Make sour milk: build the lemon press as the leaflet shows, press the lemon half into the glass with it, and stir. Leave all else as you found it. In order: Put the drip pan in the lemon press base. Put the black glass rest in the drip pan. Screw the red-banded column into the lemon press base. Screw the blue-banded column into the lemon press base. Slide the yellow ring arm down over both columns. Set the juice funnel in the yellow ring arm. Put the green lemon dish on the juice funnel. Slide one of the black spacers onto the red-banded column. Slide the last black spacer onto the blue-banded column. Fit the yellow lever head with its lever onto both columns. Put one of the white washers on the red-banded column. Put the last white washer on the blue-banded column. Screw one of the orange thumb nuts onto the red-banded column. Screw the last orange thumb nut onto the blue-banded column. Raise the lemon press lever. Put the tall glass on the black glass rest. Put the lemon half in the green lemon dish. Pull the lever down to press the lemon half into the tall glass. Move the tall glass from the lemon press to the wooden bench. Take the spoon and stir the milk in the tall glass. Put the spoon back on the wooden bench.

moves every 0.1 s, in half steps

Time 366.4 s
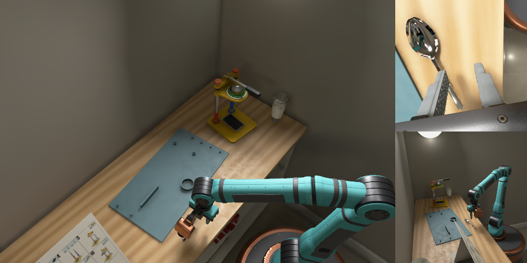C551 R502827397500600500581500442035

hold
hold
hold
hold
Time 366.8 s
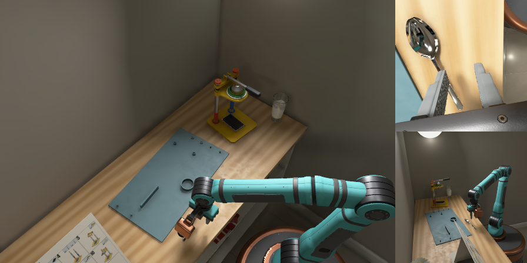C551 R502827397500600500581500442035

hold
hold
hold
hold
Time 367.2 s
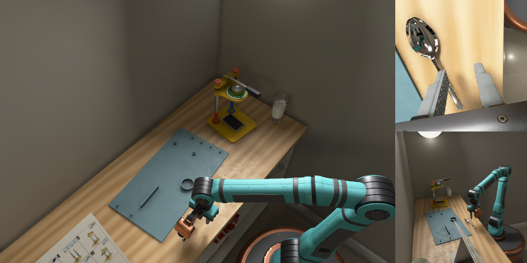C551 R502827397500600500581500442035

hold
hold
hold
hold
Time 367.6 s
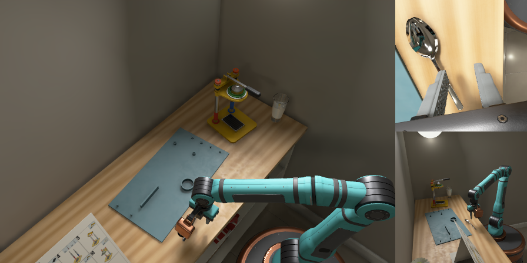C551 R502827397500600500581500442035

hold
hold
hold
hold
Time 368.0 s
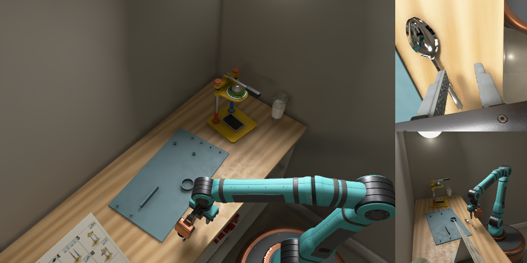C551 R502827397500600500581500442035

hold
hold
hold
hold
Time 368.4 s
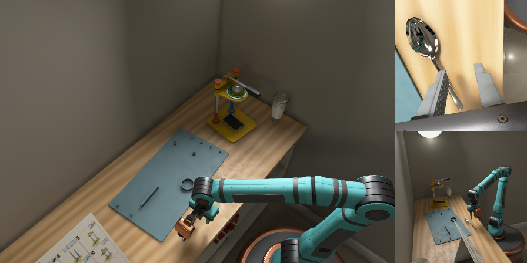C551 R502827397500600500581500442035

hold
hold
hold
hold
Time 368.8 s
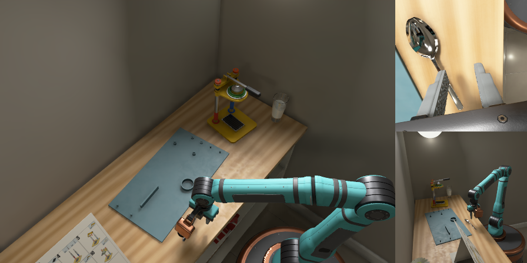C551 R502827397500600500581500442035

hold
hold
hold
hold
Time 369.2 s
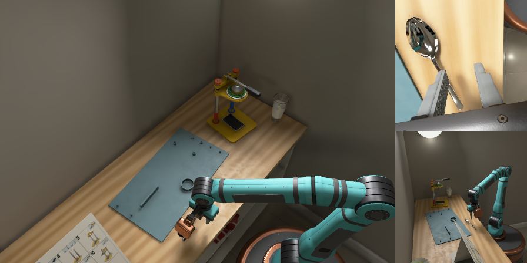C551 R502827397500600500581500442035

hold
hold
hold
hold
